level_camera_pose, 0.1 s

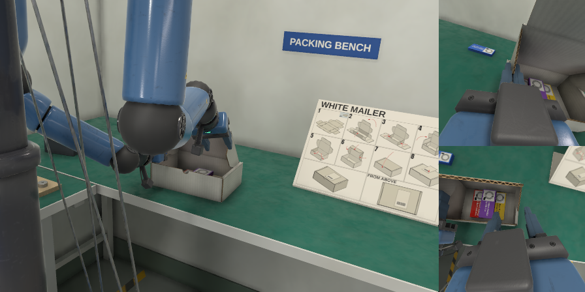R 17 330 1039, 27 70 66, 96 -19 -19, 52. L -145 388 1166, 35 12 93, 94 -4 -34, 6. Base. Camera 502, 2 31 95, 100 -6 0
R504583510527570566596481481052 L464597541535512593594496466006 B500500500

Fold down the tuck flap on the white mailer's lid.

R501578507525571566596472493052 L464597542534513593594496466000
